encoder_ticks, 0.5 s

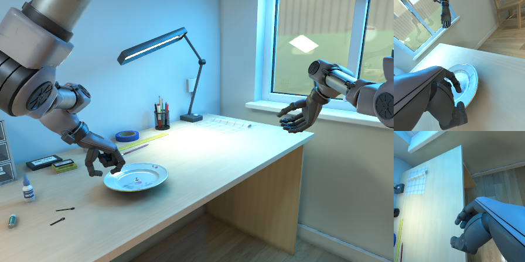R joints -4 6 106 30 -69 87, 479 -196 178, 31 86 -40, 44 -50 -75, 27, tips 15 26 124, 22 68 126, 5 68 125, -13 68 122, -33 69 110. L joints -14 39 94 74 -64 -75, 328 395 75, 1 0 -100, -42 91 0, 9, tips 16 -29 108, 22 -64 110, 5 -43 74, -11 -40 66, -27 -38 59. Torso joints 586. Base. Camera -456 217 430, 95 -11 -29, -12 -99 -2
1998,2118,3260,2386,1260,3034,27,15,26,124,22,68,126,5,68,125,-13,68,122,-33,69,110,1885,2489,3115,2894,1316,1195,9,16,-29,108,22,-64,110,5,-43,74,-11,-40,66,-27,-38,59,586,0,0,2048

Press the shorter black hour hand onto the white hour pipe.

1998,2117,3260,2385,1261,3034,27,15,27,124,23,68,126,5,68,125,-13,69,122,-32,69,110,1922,2554,2978,2980,1084,779,9,16,-29,108,23,-64,110,5,-43,73,-11,-40,66,-27,-38,60,586,0,0,2048
